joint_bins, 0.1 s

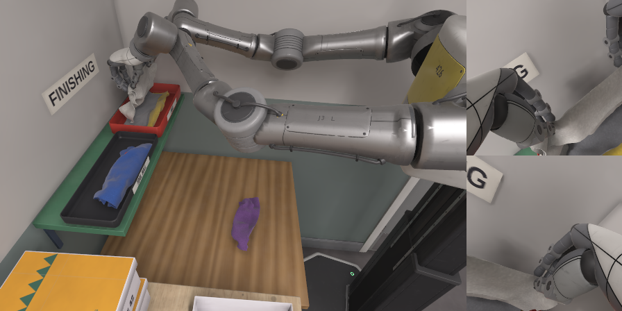R joints 73 15 -26 43 22 -58 29, 948 -138 487, 23 5 -97, 97 1 24, 0, tips 18 46 133, 24 62 136, 6 61 135, -11 56 131. L joints 76 15 -47 53 31 -65 56, 904 22 488, 17 -13 -98, -98 -8 -16, 0, tips 18 -45 134, 24 -60 136, 7 -60 135, -11 -54 132. Torso joints 939. Base. Camera 363 647 885, 22 -71 -66, -94 -33 4

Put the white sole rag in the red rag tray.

128 128 128 128 129 125 127 0 128 128 128 128 128 128 128 128 128 128 128 128 126 128 128 131 128 126 129 0 128 128 128 128 128 128 128 128 128 128 128 128 128 128 128 128
